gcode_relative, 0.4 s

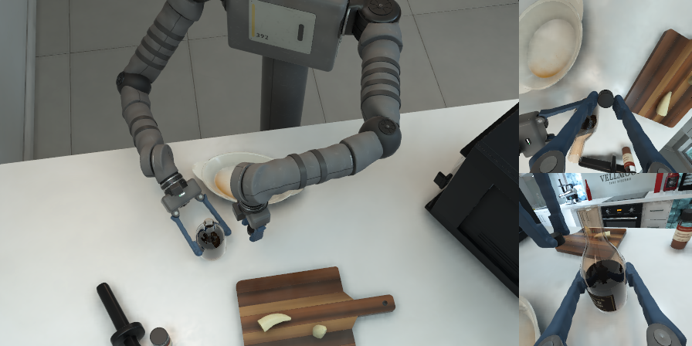R 662 -17 68, 54 76 -37, 82 -58 0, 75. L 627 82 143, 0 0 -100, 75 66 0, 31. Camera 1163 239 1506, -45 -12 -89, -29 96 2

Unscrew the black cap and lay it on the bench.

T1 G91 G1 X0.0 Y0.1 Z0.0 A0.0 B0.0 C0.0 S61.9
T2 G91 G1 X-5.5 Y12.0 Z-78.5 A0.3 B-0.1 C-11.5 S12.5
